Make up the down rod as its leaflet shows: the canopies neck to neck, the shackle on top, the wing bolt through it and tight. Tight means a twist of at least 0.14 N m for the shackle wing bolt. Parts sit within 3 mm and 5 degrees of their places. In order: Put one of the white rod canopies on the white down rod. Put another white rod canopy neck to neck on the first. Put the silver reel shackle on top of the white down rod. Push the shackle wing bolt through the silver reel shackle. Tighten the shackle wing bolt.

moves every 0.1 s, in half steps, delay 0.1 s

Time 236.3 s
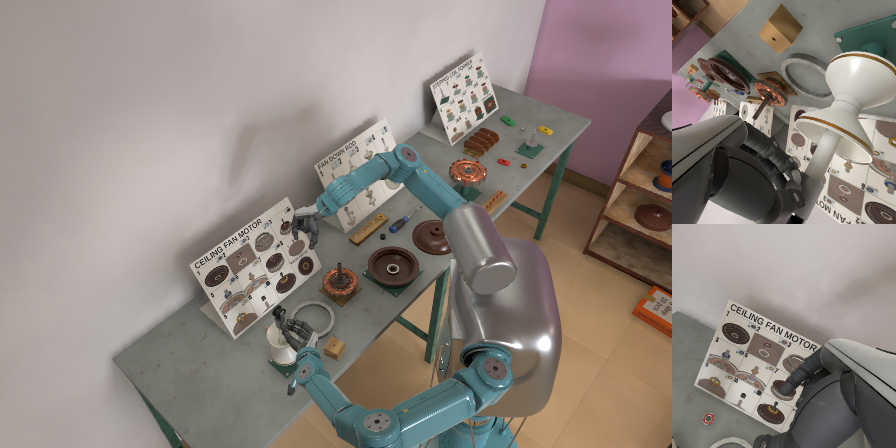C545 R469777514484594470429510570031t515515624i515579625m507544574e543747563 L456816466426499568443447437007t515464624i524442626m506442625e516771367

L500498500413498575500t501488496m500504498e498446541
L501500503415498577500t501486495i498509496e488498528
L503502502415500577500m500505498e478528528
L501502503415500577500t501486495
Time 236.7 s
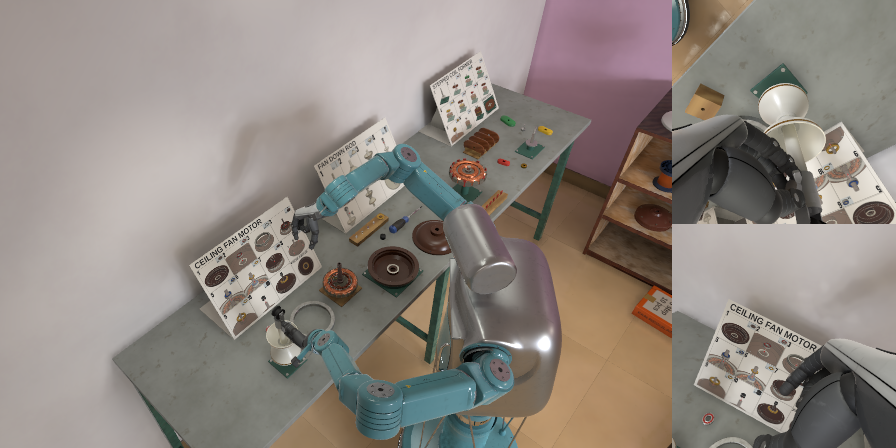C545 R469777514484594470429510570031t515515624i515579625m507544574e543748563 L456816466427500568497400497006t516464624i524443625m506443624e514760377

L501502503415500577500m500504498
L502502504417500576500
L502502504421498574500t498490497i499508498m500502499e482496612
L501502506426498569500t500497499i500503499m500501500
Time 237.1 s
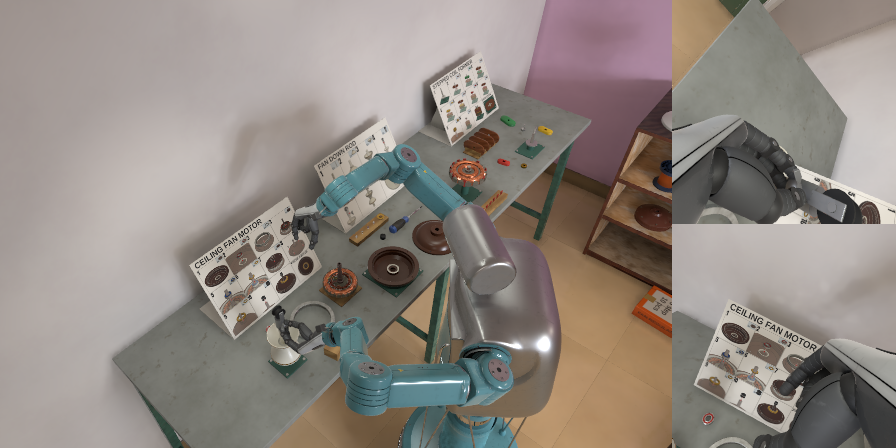C545 R469777514484594470429510570031t515515624i515579625m507544574e543748563 L456816466427501568544425548006t517464624i524442625m506443624e510759390

L501502506438500558500t501501500i500499500m499500500e500494606
L504502500475500525500t502501500i499498500m500499500
L507500497512498491500t501502500i499498500m500498500e496510476
L513500487533498469500t500502500i500498500m500497500e494518426
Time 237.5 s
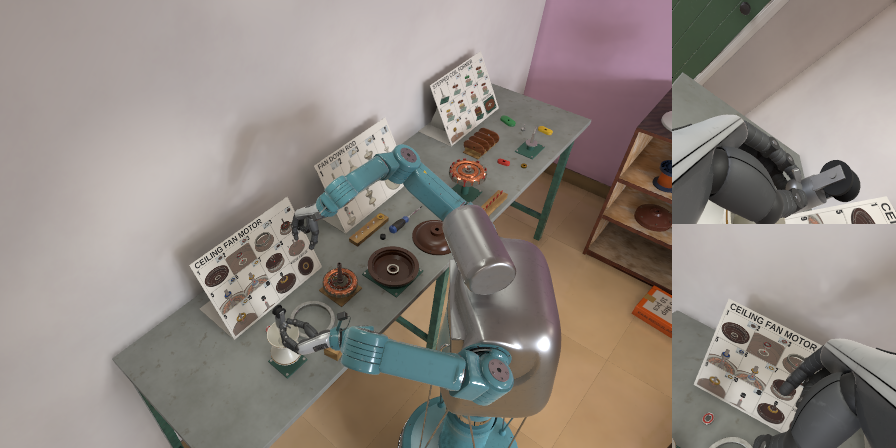C545 R469777514484594470429510570031t515515624i515579625m507544574e543747563 L457816467427500568565469570010t518466624i524439626m506442625e509758406

L517500480545500458500t500505500i500495500m500494500e503508412
L518500483556500448500t499504500m500494500e511504406
L516498486566500440500t498504500e520502399
L511502490574502433500e526512394
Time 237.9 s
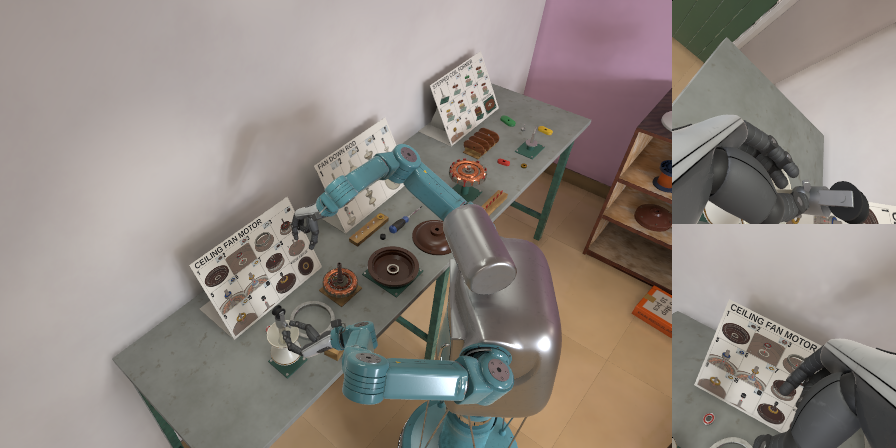C545 R469777514484594470429510570031t515515624i515579625m507544574e543747563 L460816463426500567550433555019t517469624i523435626m506436625e510759391

L504500498580502428500e529522400
L500500500583500424500t499501500
Re502500501 L500500500583500424500e528524433
L498502499573502432500
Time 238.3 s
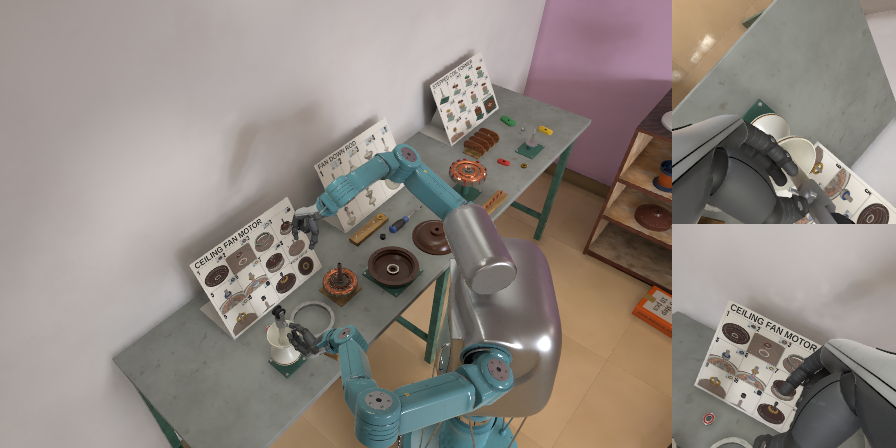C545 R469777514484594470429510570031t515515624i515579625m507544574e543747563 L461816462426500567496400496022t516472624i523434626m506435625e517765367

L500500500565502441500
L497498501565500444500e506446520
L496498500571500438500e499458525
L497498498576500432500e492528497
